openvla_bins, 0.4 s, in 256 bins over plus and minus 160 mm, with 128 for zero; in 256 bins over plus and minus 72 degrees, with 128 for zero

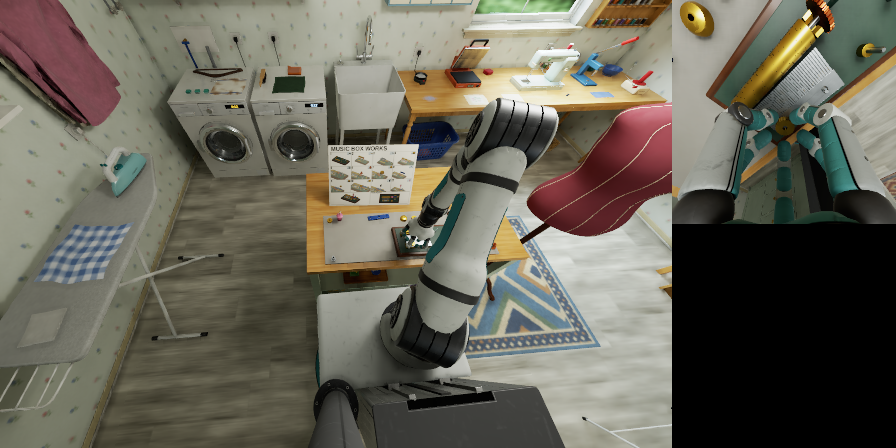R 335 72 972, -1 53 85, -11 84 -53, 33, tips 0 -24 146, 24 -8 146, 15 20 146, -14 20 147, -23 -7 146. Base. Camera 941, 1 -54 -84

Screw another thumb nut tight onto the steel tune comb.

137 100 130 128 92 71 59 128 128 128 128 128 128 128 128 128 128 128 128 128 128 128 128 128 128
